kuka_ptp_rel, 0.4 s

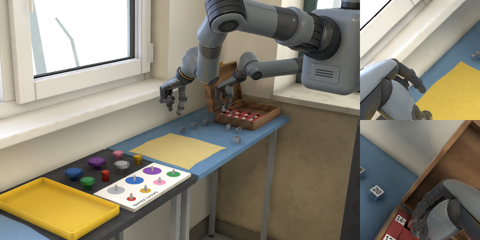R joints 37 47 -55 101 32 -59 53, 608 -134 74, -7 4 -100, 99 15 -6, 8, tips 16 34 123, 25 59 125, 6 59 124, -13 42 57. L joints 87 96 -121 129 27 -37 89, 519 292 159, 1 0 -100, -100 0 -1, 19, tips 16 -22 124, 26 -71 125, 6 -44 75, -13 -40 67. Torso joints 658. Base. Camera -543 1459 618, 63 -71 -30, -74 -67 3

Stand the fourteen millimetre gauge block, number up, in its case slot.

R: PTP_REL {A1 -0.63, A2 -0.32, A3 0.52, A4 -0.63, A5 0.90, A6 1.39, A7 0.11}
R: GRIP(0.0)
L: GRIP(18.2)
